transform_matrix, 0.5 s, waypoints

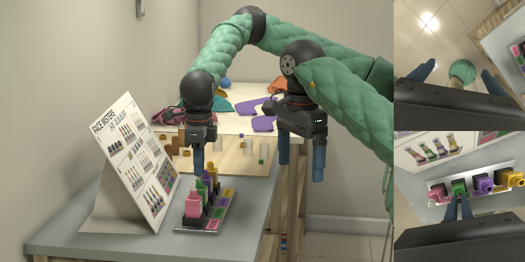R 651 227 123, 0 0 -100, -3 -100 0, 10. L 395 518 236, 0 0 -100, 57 -82 0, 110. Camera 370 1767 642, 18 -95 -26, -98 -18 -1
right matrix: 1.000 -0.027 -0.001 0.651 -0.027 -1.000 -0.005 0.227 -0.001 0.005 -1.000 0.123; gripper: 0.010
left matrix: 0.824 0.567 0.001 0.395 0.567 -0.824 0.000 0.518 0.001 0.000 -1.000 0.236; gripper: 0.110

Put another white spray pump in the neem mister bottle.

right matrix: 1.000 -0.029 -0.002 0.651 -0.029 -1.000 -0.004 0.227 -0.002 0.004 -1.000 0.111; gripper: 0.000
left matrix: 0.824 0.566 0.001 0.395 0.566 -0.824 0.000 0.518 0.001 0.000 -1.000 0.236
